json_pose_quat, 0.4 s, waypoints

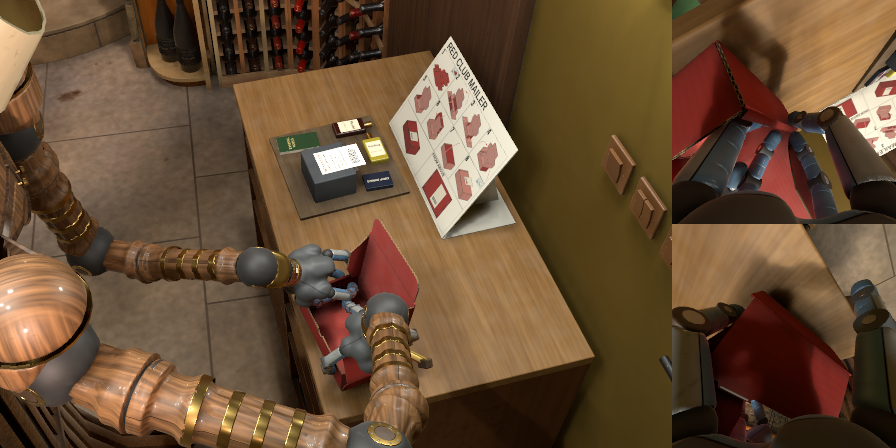R 605 -114 854, 1 29 -96, -100 6 1, 138, tips 0 -82 179, 121 0 175, 6 76 179, -119 2 177. L 635 72 866, 71 12 -70, -25 96 -8, 22, tips 0 21 179, 21 0 178, -1 -20 178, -26 -1 180. Base. Camera 224 -901 2329, 24 59 -77, 93 -38 0
{"right": {"position": [0.605, -0.114, 0.854], "rotation": [0.105, -0.677, 0.721, 0.104], "gripper": 0.138, "thumb": [0.000, -0.082, 0.179], "index": [0.121, 0.000, 0.175], "middle": [0.006, 0.076, 0.179], "ring": [-0.119, 0.002, 0.177]}, "left": {"position": [0.635, 0.072, 0.866], "rotation": [0.390, -0.133, 0.911, 0.011], "gripper": 0.022, "thumb": [0.000, 0.021, 0.179], "index": [0.021, 0.000, 0.178], "middle": [-0.001, -0.020, 0.178], "ring": [-0.026, -0.001, 0.180]}, "base": [0.000, 0.000, 0.000]}

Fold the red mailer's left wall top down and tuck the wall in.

{"right": {"position": [0.607, -0.114, 0.854], "rotation": [0.106, -0.681, 0.717, 0.102], "gripper": 0.123, "thumb": [-0.002, -0.062, 0.178], "index": [0.121, 0.000, 0.176], "middle": [0.013, 0.054, 0.177], "ring": [-0.129, 0.000, 0.171]}, "left": {"position": [0.639, 0.075, 0.860], "rotation": [0.373, -0.134, 0.918, 0.028], "gripper": 0.021, "thumb": [0.000, 0.019, 0.178], "index": [0.013, 0.005, 0.175], "middle": [0.003, -0.021, 0.179], "ring": [-0.009, 0.001, 0.176]}}
